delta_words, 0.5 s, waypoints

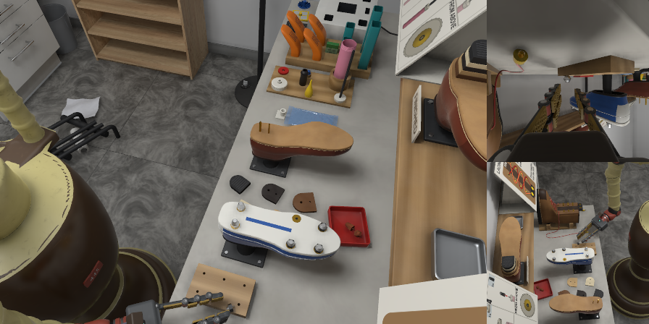R -63 788 184, 93 21 31, -32 2 95, 30. Camera 854, -1 81 59, 100 1 0

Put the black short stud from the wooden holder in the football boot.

R right 13 down 26 away 4 tipaway 2 tipright 2
